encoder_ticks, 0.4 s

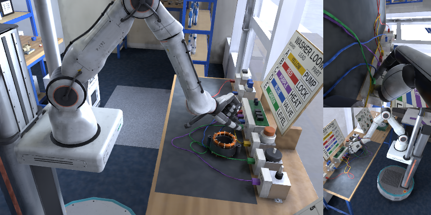R joints -17 34 121 -26 -48 -31, 668 268 901, 78 3 -63, 1 100 6, 6, tips 21 46 176, 23 82 178, 10 64 88, -15 61 79, -31 59 72. Torso joints 573. Base. Camera 436 -713 1555, -9 85 -52, 99 12 3
1858,2439,3426,1747,1499,1690,6,21,46,176,23,82,178,10,64,88,-15,61,79,-31,59,72,573,0,0,2048

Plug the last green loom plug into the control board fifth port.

1862,2446,3410,1733,1506,1699,0,23,57,173,25,70,174,10,64,89,-15,61,79,-30,59,72,573,0,0,2048
